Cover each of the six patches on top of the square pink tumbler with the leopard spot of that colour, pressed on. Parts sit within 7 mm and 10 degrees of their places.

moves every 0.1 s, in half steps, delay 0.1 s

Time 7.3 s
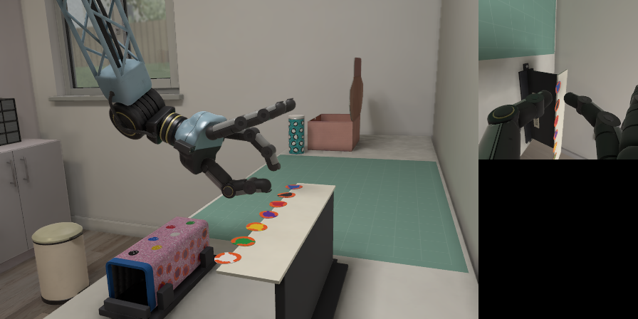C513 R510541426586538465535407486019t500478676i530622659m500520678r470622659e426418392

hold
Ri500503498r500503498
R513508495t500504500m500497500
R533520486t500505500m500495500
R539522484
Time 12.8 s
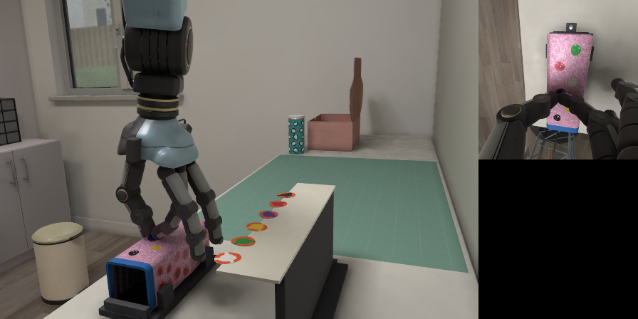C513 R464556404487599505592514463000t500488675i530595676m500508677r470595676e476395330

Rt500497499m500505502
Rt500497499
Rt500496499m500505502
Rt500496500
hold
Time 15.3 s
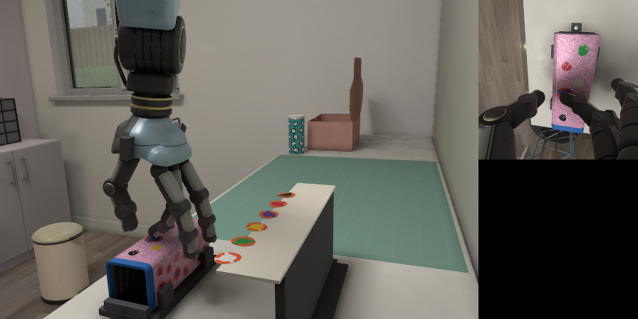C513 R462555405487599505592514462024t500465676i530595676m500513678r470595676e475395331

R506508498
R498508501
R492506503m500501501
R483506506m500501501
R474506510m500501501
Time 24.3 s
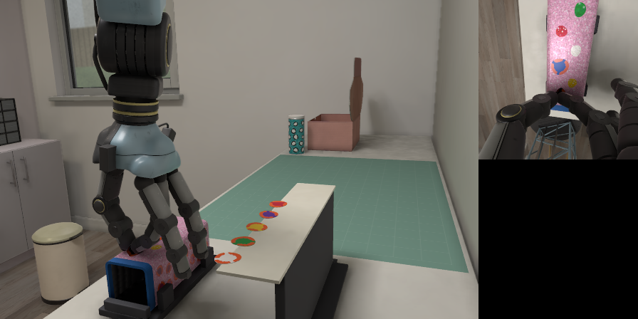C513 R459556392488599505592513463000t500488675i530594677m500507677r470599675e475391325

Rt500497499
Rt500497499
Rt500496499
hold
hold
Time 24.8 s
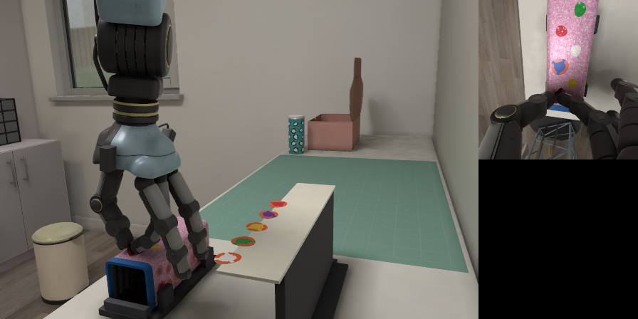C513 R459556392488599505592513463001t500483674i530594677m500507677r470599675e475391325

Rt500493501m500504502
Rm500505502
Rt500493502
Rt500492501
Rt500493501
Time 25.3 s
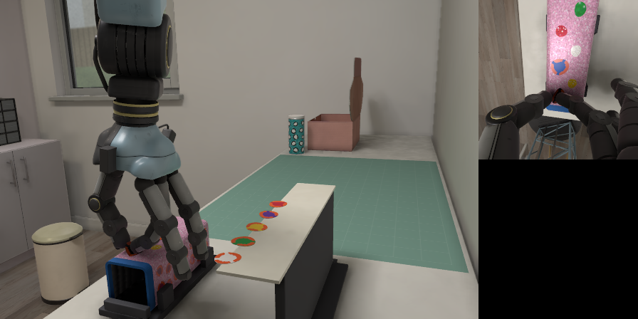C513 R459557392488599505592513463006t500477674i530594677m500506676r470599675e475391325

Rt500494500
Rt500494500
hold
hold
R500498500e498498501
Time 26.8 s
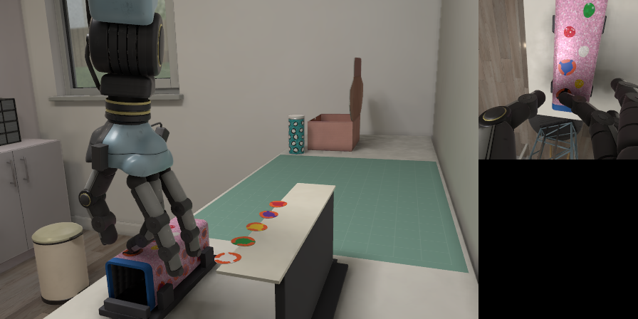C513 R457556393488599505592513463021t500466675i530594677m500511678r470599675e473390327

R511500496
R509506497t500499501
R504508499m500501500
R498508501
R491506503m500502501
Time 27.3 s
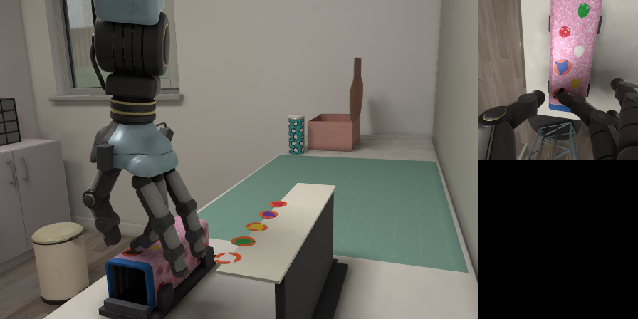C513 R458556392488599505592514463021t500466676i530594677m500510677r470599675e474391325

R479506508
R472506510
R479506508
R491504503
Rm500501501e499502504
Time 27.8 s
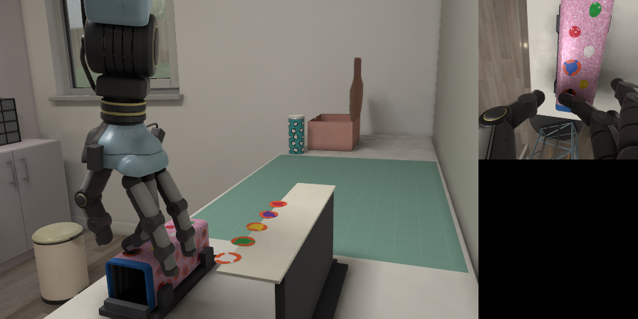C513 R455556394488599505592513463021t500465676i530594677m500510677r470599675e472390328

hold
hold
R494494502495500491500t500502500i500530480m500510501r500526482
R494480502490500478500t500506500
R496472506487500469500t500509500e405448566
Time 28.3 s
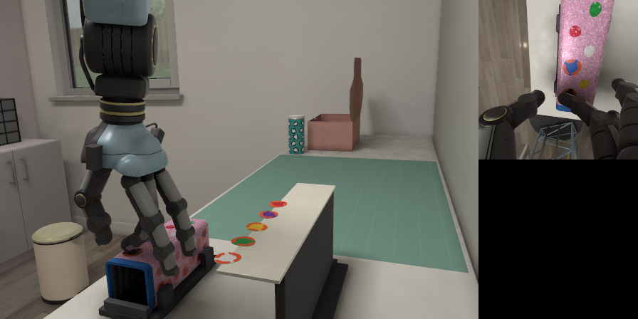C513 R455556394490599504592511463023t500466676i530601673m500511677r470606672e470389330

R506472506485500465500t500511500e417462558
R524478506484500463500t500504499i500501499m500493498r500502498e426476559
R535480509484500463500t500501500i500501499m500501500r500502498
R543480512484500463500t500503500
R551482511486500461500m500504501r500504497
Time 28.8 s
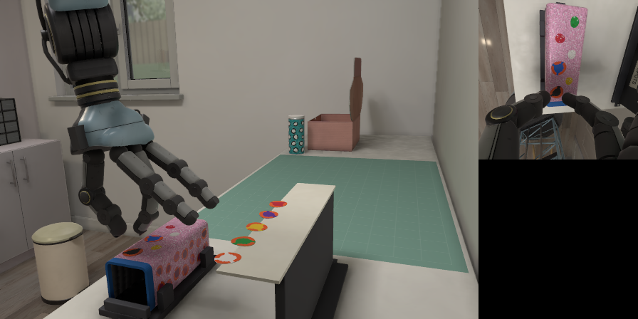C513 R459550395519598491591479463018t500475676i530623658m500516677r470622659e449380346

R556482514486500461500i500501500
R556482514484500461500r500502498
R565482515484500461500
R573482514484500461500
R578484514484500461500
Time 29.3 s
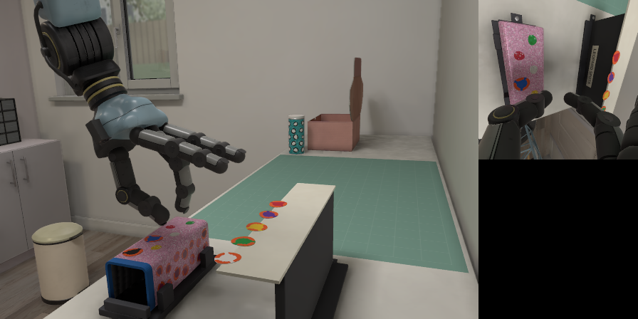C513 R474545398550584479578446468019t500478676i530625656m500520678r470625656e438383360

R578488514486500461500
R571496513486500461500
R562502512486500461500
R555506512484500461500
R551510511484498461500
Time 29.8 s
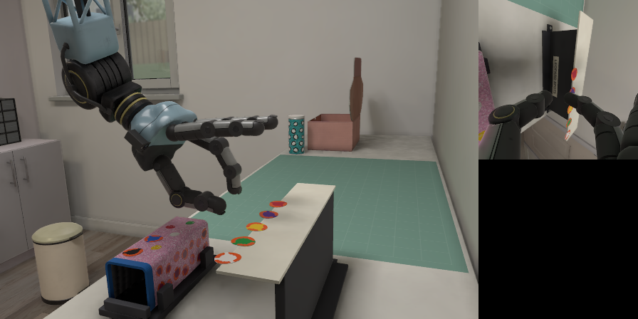C513 R494542401574560469556420477018t500478676i530625657m500520678r470625657e433395374

R541512508488498468500
R529510504492500477500
R515504501495500487500
hold
hold
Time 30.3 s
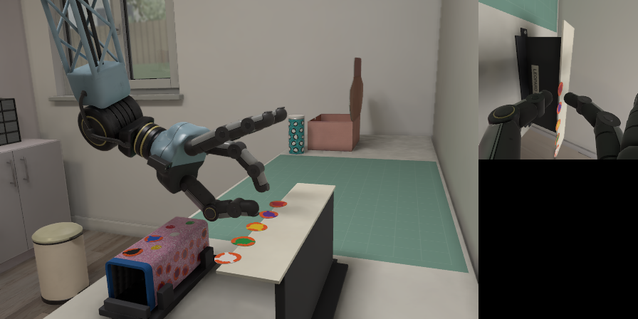C513 R503544403585538465535408486018t500478676i530625657m500520678r470625657e430410386

hold
R518506498t500502500m500499500
R533510497t500505500m500495500
R532508495t500505500
R520504497t500505500m500495500
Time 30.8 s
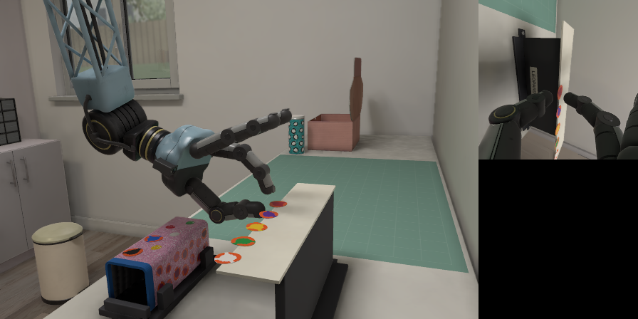C513 R507545403586538465535407486015t500480676i530625657m500518678r470625657e432411386

R508500499t500505500m500495500
Rt500505500m500495500
Rt500505500m500495500
Rt500505500m500495500
Rt500503499m500496499r500499501
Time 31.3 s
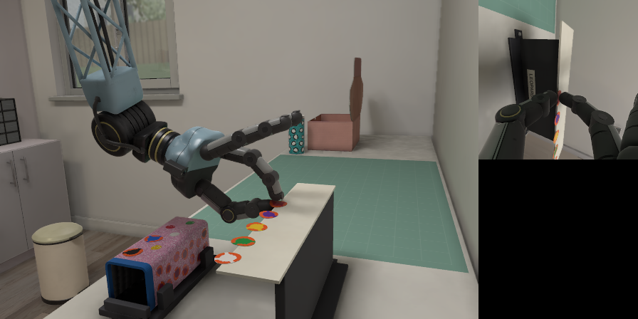C513 R509545402586538465535407486000t500487676i530625657m500511678r470625657e433412386

Rt500509496i500497502m500485493r500495504
Rt500516492i500493506m500475486r500493506
R500500500t500520490i500493506m500471483r500493506
R500500500502500499500t500519490i500492506r500492506
R499498498511500496500t500519490i500492506r500492506
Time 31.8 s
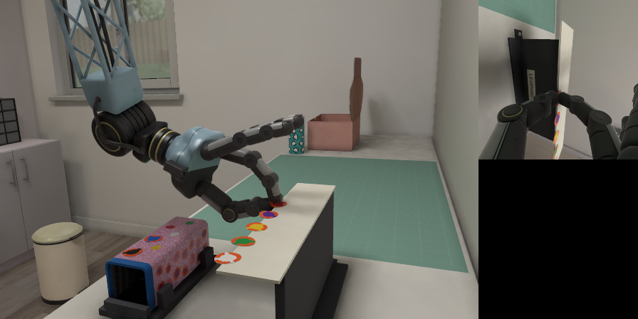C513 R510545402586538465535407486000t500490675i530619662m500507677r470619662e433412386

R499498498521500494500i500492506r500492506
R499496496528500494500i500492505r500492505
R499496496528500494500i500492505m500471484r500492505
R499494498522500496500i500494504r500493504
R501494497516498498500i500493504r500493504
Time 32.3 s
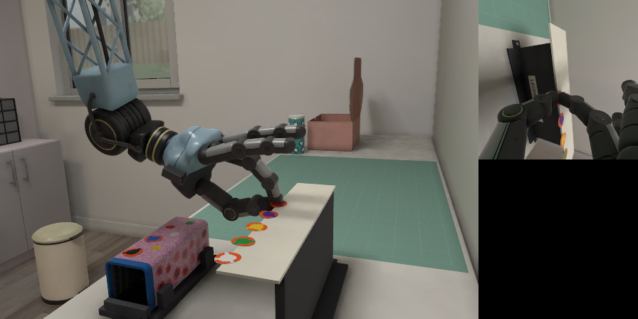C513 R510545402587540472531410469000t500490675i530606671m500507677r470606671e432409384

R501492497511498502500i500496502m500472484r500494503
R501490497506498506500
R502484499502498510500i500498501r500496502
R502478499499496515500
R498472501499496520500
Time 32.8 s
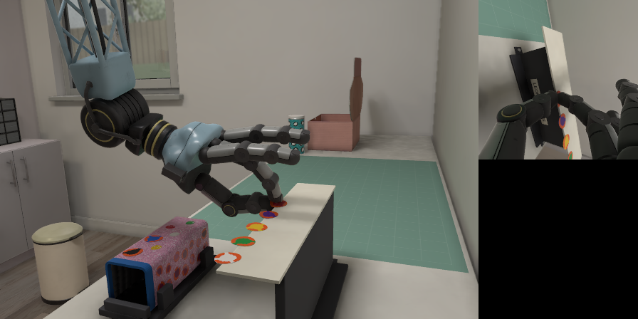C513 R510544401586545477535414462000t500489675i530601674m500506677r470599675e433404380

R494478502496496523500
R482486509495496527500
R463492516495496532500
R437494527495496534500
R414498538496496536500
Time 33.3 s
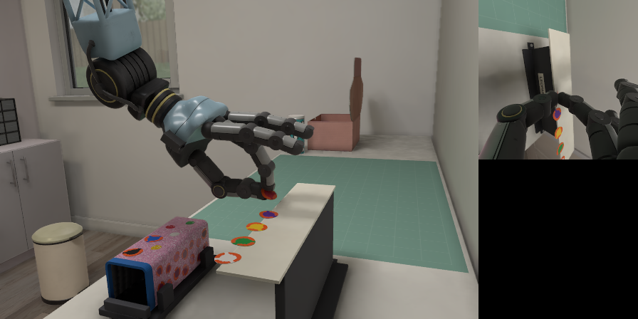C513 R506539403575562478554423466000t500489675i530599675m500506677r470597676e436392370

R402510542499498532500e508486482
R405520539499500528500
R409538537501500525500
R411548536501500521500
R425546529502500516500
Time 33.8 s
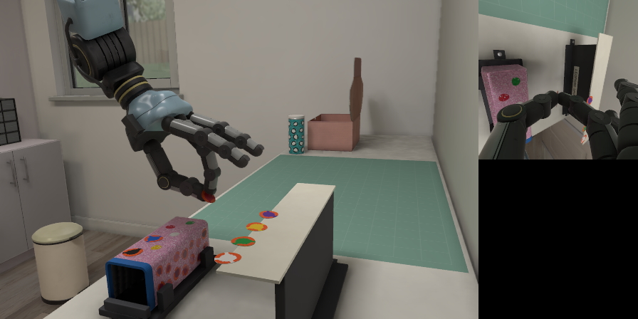C513 R482544413556580479573440469000t500489675i530599675m500506677r470597676e437389367

R446536522502500512500
R472520512503500508500
hold
hold
R501500497
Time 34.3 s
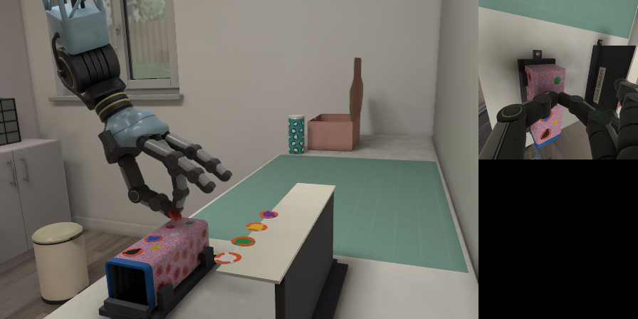C513 R470551418549585480578447468000t500489675i530599675m500506677r470597676e437394371

hold
hold
R501508497505500515500t500516492i500499500m500478488r500499500
R501514497511500530500t500514494m500482491
R506512498516500537500t500512495i500498500m500485493r500498500
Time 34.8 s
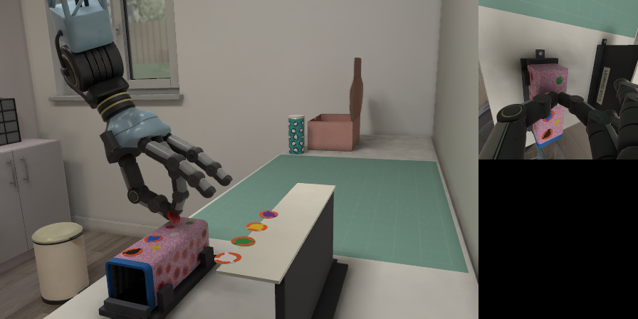C513 R469553418543588482582453467000t500489675i530598675m500507677r470596676e439394369

R504506499516500537500t500511496i500497501m500486494
R504502499516500539500t500510496i500497501m500487494
R506502498516500539500t500509496m500488494e583508423
R508502499517500536500
R504504501515500535500t500508497m500489495
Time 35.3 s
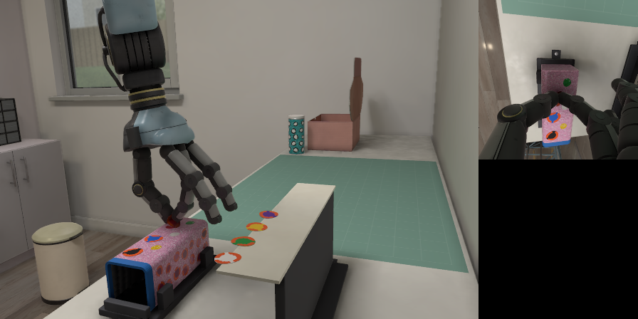C513 R470554417512599494592487462000t500489675i530595676m500508678r470594676e459393352

R506510498515500535500
R508516497514500533500
R506512498510500522500m500490496
Rm500490496
Rt500507497
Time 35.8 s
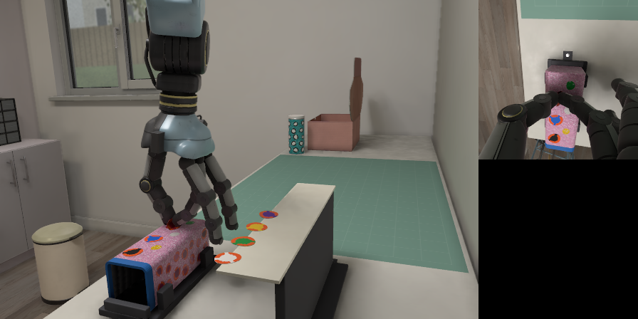C513 R470556417488599505592513462000t500489676i530595676m500508677r470594676e479403335

hold
Rt500497499m500505501
Rm500505502
Rt500497499
Rt500497499m500505502
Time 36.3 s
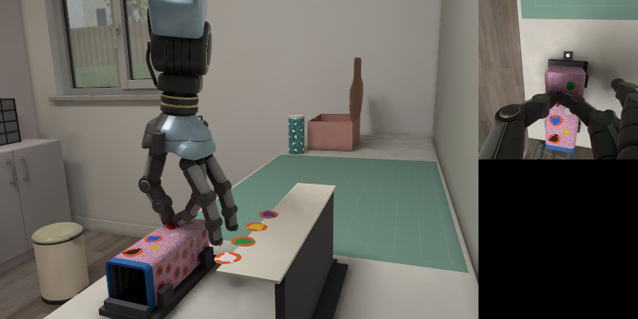C513 R470556417487599505592513462000t500487675i530595676m500508676r470594676e480404334

Rt500497499
Rt500497499
Rt500497499
R498504501
hold
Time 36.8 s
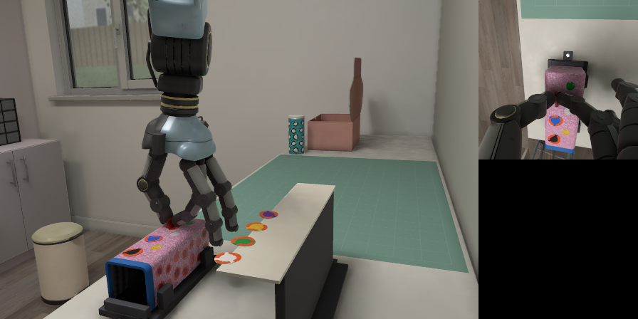C513 R470557417487599505592514462001t500483674i530595676m500507676r470594676e480404334

hold
Rt500492502m500504502
Rt500491503m500505502
Rt500491503
Rt500491502
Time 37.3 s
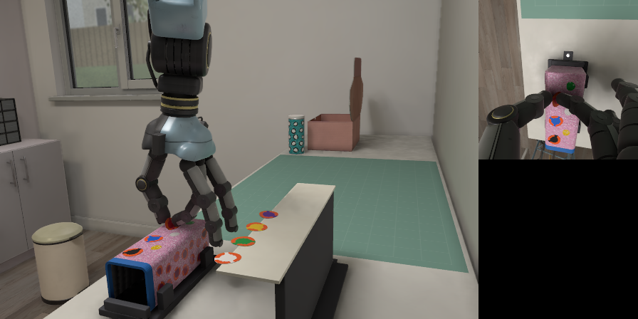C513 R470557417487599505592514462006t500477676i530595676m500506675r470594676e480404334

Rt500494500
hold
R500498500t500496499
R498492501
R485492499t500498500
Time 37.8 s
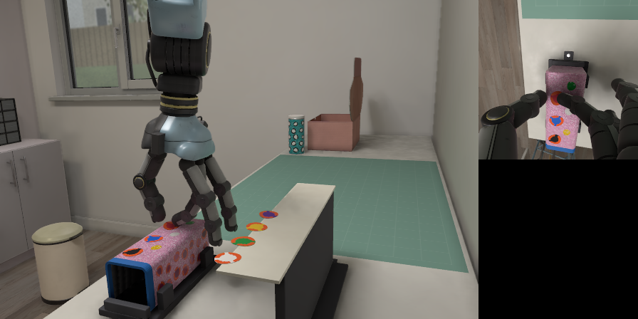C513 R470556418487599505592514462017t500469676i530595676m500509676r470594676e480404334

R472496499t500499500m500503501e486486509
R477504500t500499500e490492512
R492510501t500498500m500501501e498502507
Re501506504
Rm500499501
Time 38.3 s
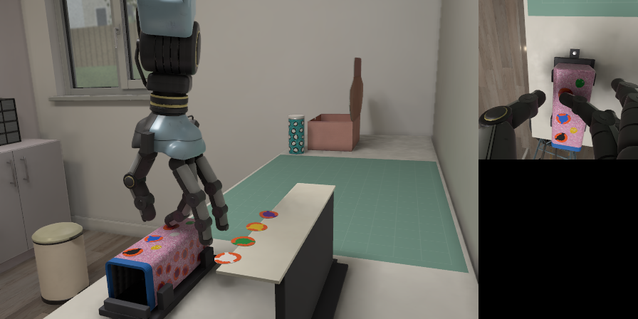C513 R466556417488599505592513462021t500466676i530595676m500511677r470594676e478402335

R498500501
R502494499m500501501
R508496497m500503502
R513500495m500503501
R509506497
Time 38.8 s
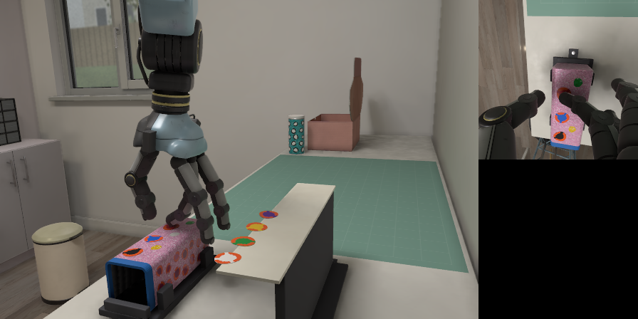C513 R467556417488599505592513462023t500466676i530595676m500512678r470594676e478402335

R504508501
R505508507m500504501
R504506516m500505502
R490504519
R473504514m500505502
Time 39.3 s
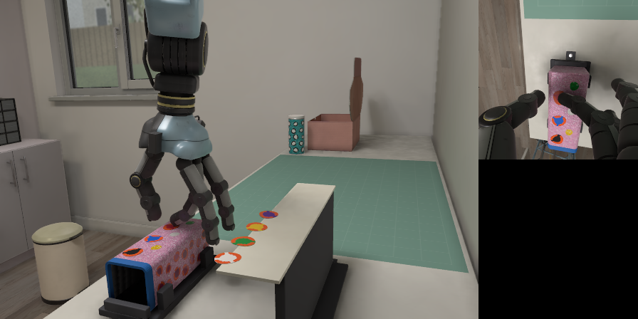C513 R469556418487599505592513462021t500466676i530595676m500510676r470594676e479404335

R470506494m500504502
R478506474
R504506469501500502500m500502501e503492484
R523506477m500502501
R523506487
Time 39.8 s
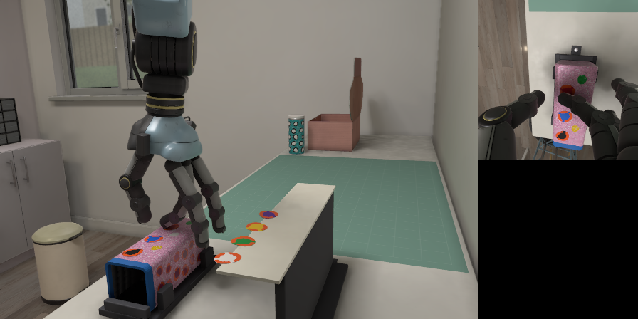C513 R466556415487599505592514463020t500466676i530595676m500509676r470594676e478401335

hold
hold
R500502500
hold
R500504500
R500506500
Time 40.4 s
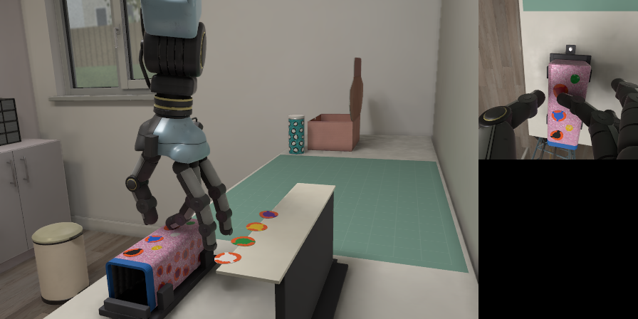C513 R468557414487599505592514462019t500466676i530595676m500508675r470594676e479402333

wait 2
Rm500505502
hold
R497504499499500498500t500502500i500530481m500513504r500531481
R496492499496500489500t500505500m500513504
R494480500490500478500t500509500
R495474498487500469500t500511500
R500472494485500465500t500503499i500501499m500495498r500500499
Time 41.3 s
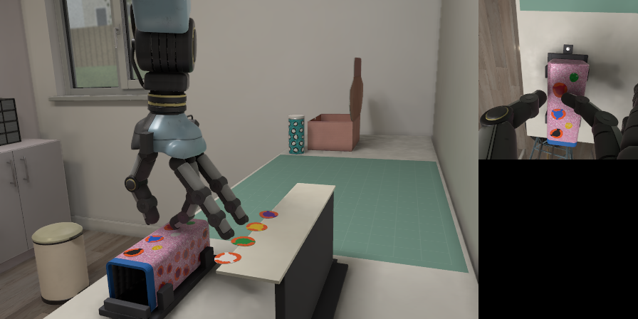C513 R468555414494600502592506462024t500470676i530622659m500517678r470623659e473397338

R509474484484500463500t500501500i500501499m500501500r500501499
R516478475484500461500t500502500r500501499
R521480469484500461500t500505499i500499500m500497499r500500501
R524480466484500461500t500510497i500494505m500486495r500493506
R527480463484500461500t500502500i500501499m500502500r500499500
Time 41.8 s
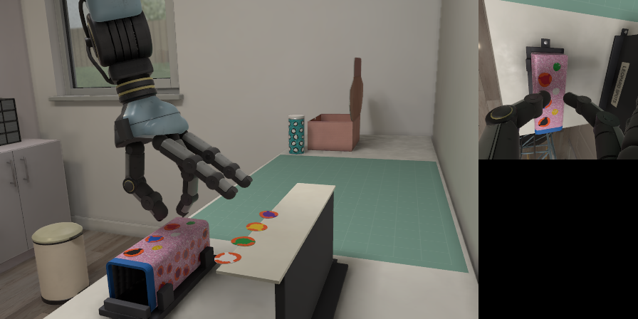C513 R471549409526596489589472464019t500476676i530624658m500518678r470625657e449386353

R529482457484500461500r500503497
R534482454484500461500m500509503r500505496
R539482450484500461500r500505496
R540484447482502462500r500505496
R540488447482502462500r500503497
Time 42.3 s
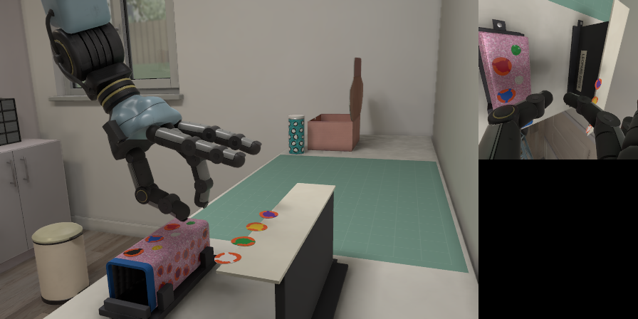C513 R481544398556580478574440470017t500479675i530624657m500519678r470622660e434384363

R536494453484500461500
R533502456484500461500
R529508462484500461500
R528512464484500463500
R521510471487500469500
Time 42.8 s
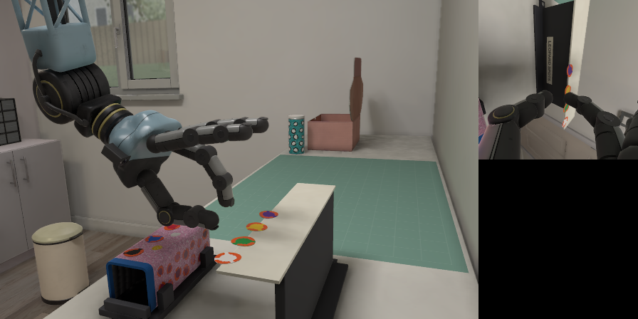C513 R491542386578554468550416480018t500479675i530624657m500520678r470625657e427394376

R514508480492500477500
R507504489495500487500
hold
R500500500
hold
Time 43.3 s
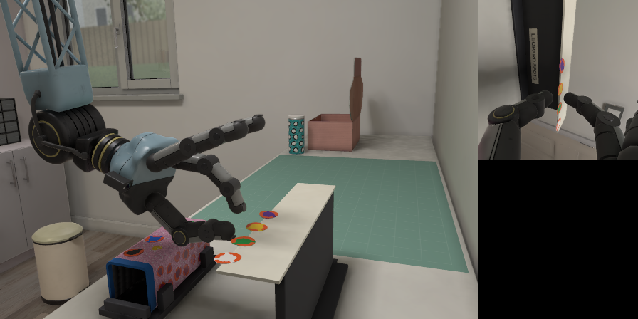C513 R494543381586537465535407486018t500478675i530624657m500520678r470625657e424404385

R502502499t500501500m500499500
R515506495t500504500m500495500
R526508490
R526508490t500504500m500495500
R519504493t500504500m500495500
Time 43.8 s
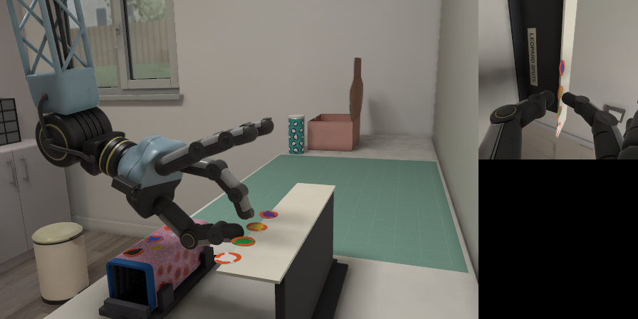C513 R498545380586537465535407486011t500482675i530624657m500515678r470625657e426405385

R509500497t500504500m500495500
R504498499t500504500m500495500
Rt500504500m500495500
Rt500504501m500496500
Rt500504501m500499500
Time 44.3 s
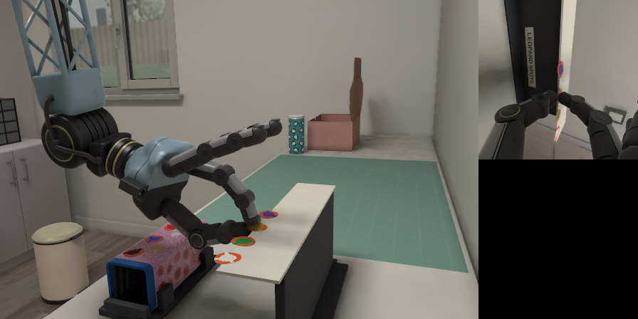C513 R500545379586537465535407486000t500487675i530624657m500509678r470625657e427405384

Rt500500499m500497499
Rt500507496i500497503m500486493r500496503
Rt500514493i500493506m500474487r500493506
Rt500519490i500493506m500469482r500493506
R498490501503500508500i500492506r500492506
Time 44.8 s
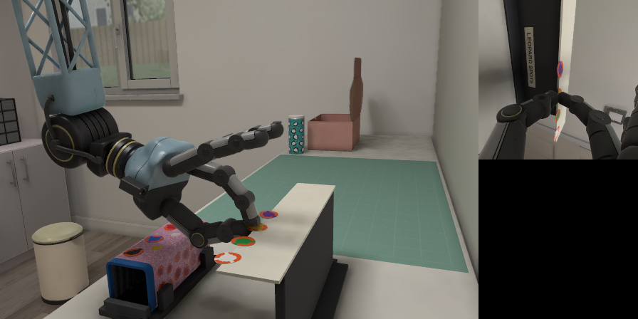C513 R500545379586537465535407486000t500489675i530620661m500507678r470620661e427405384

R498480501505500515500i500492506r500492506
R498472501509500520500i500492506r500492506
R494472502511500526500i500492505r500492505
R489480506513500529500i500492505r500492505
R476488511512500532500i500492505r500492505
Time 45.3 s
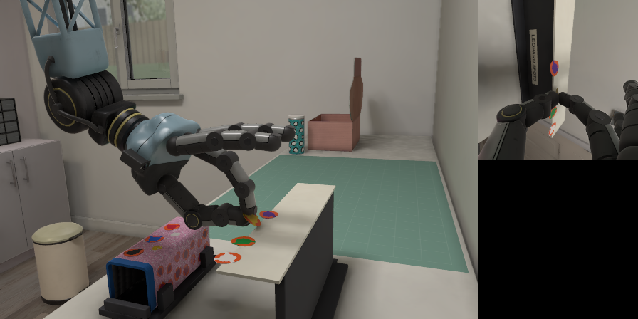C513 R499540380578553468549415480000t500490674i530608669m500507678r470608669e429394375

R452494526514500533500i500492505r500492505
R433496537514500533500
R425504540513500529500
R423516541510500526500
R423534541508500523500
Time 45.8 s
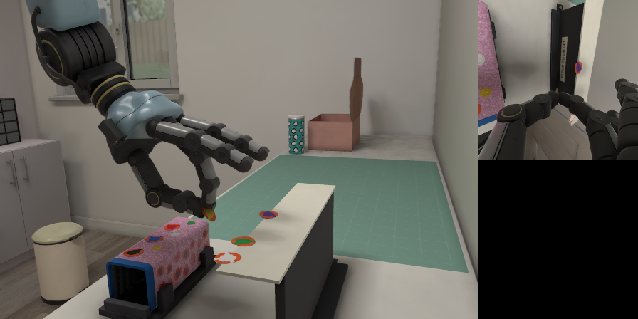C513 R483540388561576476570434471000t500490674i530599675m500507678r470599675e430381362

R425546540508500521500
R438546533506500517500
R455534523504500511500
R476518511
R492506503
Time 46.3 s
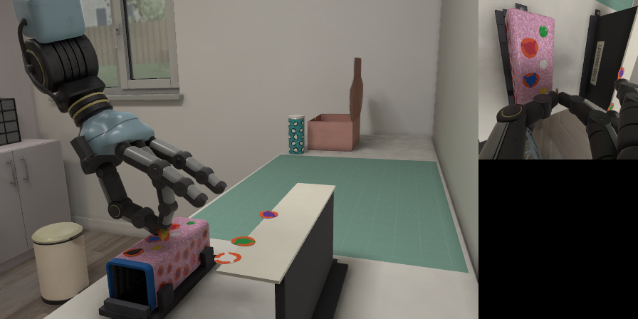C513 R467550396550584479578446468000t500490674i530599675m500507678r470599675e431384366

hold
hold
R503508497508500516500t500515493i500499500m500472485r500499500
R505514496513500531500t500512494m500477488
R508512493516500537500t500510495i500499500m500480490r500499500
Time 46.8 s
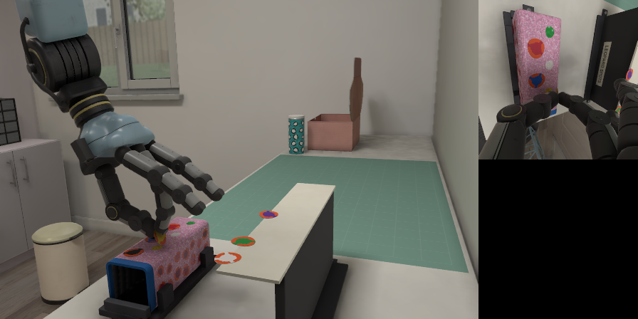C513 R467552396543588482582453467000t500490675i530598675m500507678r470598675e433384364

R504508499516500537500t500509496i500498501m500482491r500497501
R501504502515500535500t500508497i500497501m500484493e572496434
R504504501513500531500t500507497m500485493
R504504499513500529500m500486494
R502504499513500529500t500507497m500487494
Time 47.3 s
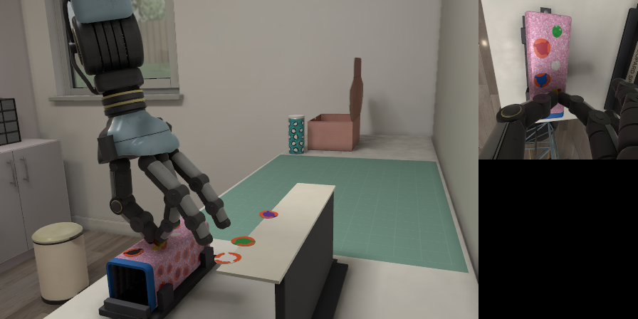C513 R467554396515599493591483463000t500489675i530595676m500507678r470595676e451383348

R504506499513500529500m500488494
R504510499513500529500t500506498
R506514498513500529500
R506512498510500522500m500488495
R504510499505500513500
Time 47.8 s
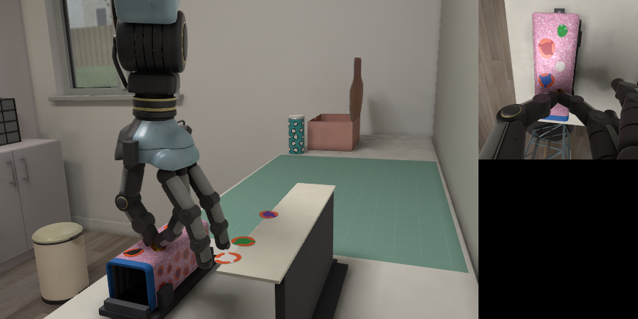C513 R467556396490599504592510463000t500488675i530595676m500507677r470595676e473391328

Rm500489495
hold
Rt500503499m500494498
Rt500497499m500505502
hold
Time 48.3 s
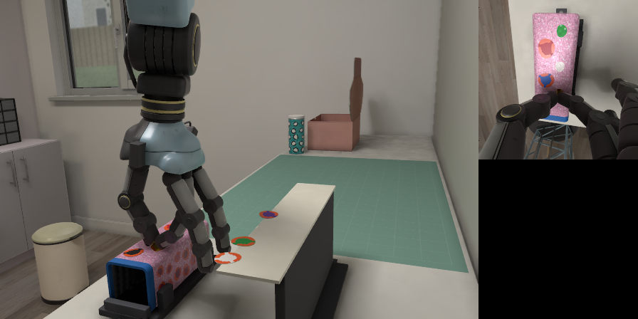C513 R468556396487599505592514463000t500488675i530595676m500507677r470595676e478394323

Rt500497499
Rt500497499
Rt500496499
hold
hold
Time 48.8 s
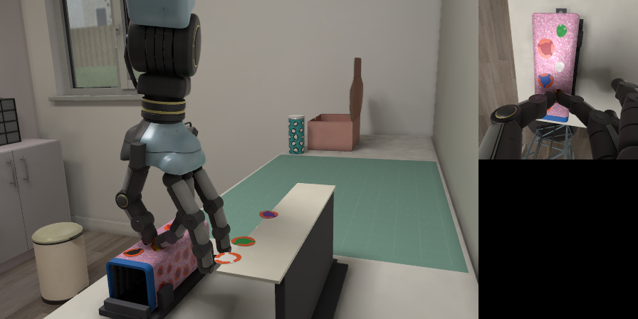C513 R468556396487599505592514463000t500483674i530595676m500507677r470595676e478395323

hold
hold
Rt500493502m500504502
Rm500505502
Rt500493502
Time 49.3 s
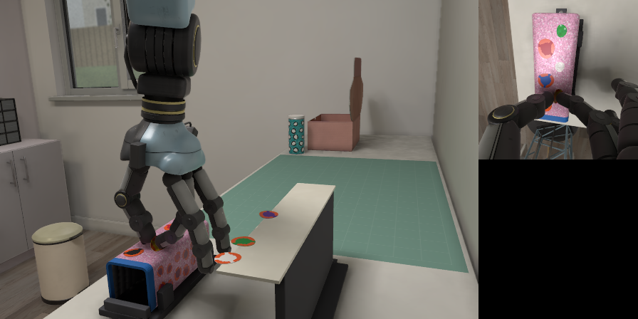C513 R468556396487599505592514463004t500479674i530595676m500506677r470595676e478395323

Rt500494501
Rt500495500
Rt500495500
R500500500t500495500
R496494501t500494500
